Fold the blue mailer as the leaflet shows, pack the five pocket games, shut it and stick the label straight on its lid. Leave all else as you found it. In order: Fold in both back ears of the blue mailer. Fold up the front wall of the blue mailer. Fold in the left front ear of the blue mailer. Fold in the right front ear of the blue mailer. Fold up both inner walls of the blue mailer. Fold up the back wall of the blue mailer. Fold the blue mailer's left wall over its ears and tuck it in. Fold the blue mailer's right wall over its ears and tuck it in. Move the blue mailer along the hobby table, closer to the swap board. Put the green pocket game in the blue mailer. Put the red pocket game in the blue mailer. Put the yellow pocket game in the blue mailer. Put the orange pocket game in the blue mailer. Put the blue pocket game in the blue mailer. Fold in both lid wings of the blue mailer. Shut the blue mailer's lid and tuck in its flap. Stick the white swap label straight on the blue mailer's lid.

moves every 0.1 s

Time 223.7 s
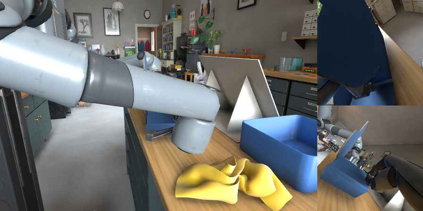C516 R520553394507567574505425566000t516548622i524554624m506549623r487551621e453497303 L501563465503600493463507593000t516463607i524450609m506455563r486457556e410525517

hold
Rt502517490i499493496m500498496r499508500
Rt495482501i501508500m500488491
Rm500485490r499511502
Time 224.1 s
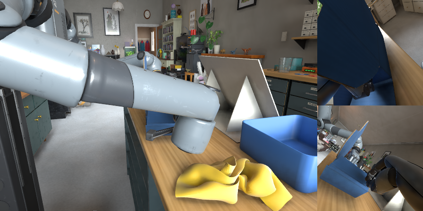C516 R520553394507567574505425566000t517547621i524557624m506550622r487557620e453497303 L501563465503600493463507593000t516463607i524450609m506455563r486457556e410525517

Ri501508500m500486490r499517504
Ri501510501m500486489r499517504
Ri501511501m500487488r499515502
Ri501512500m500487488r499513500
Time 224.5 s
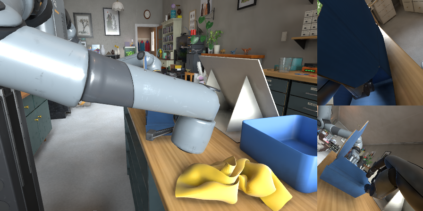C516 R520553394507567574505425566004t517534622i526570625m506539616r485577625e453497303 L501563465503600493463507593000t516463607i524450609m506455563r486457556e410525517

Ri501512500r499512499
Ri501510500m500491490r499512498
Rr499512498
Rr499512497
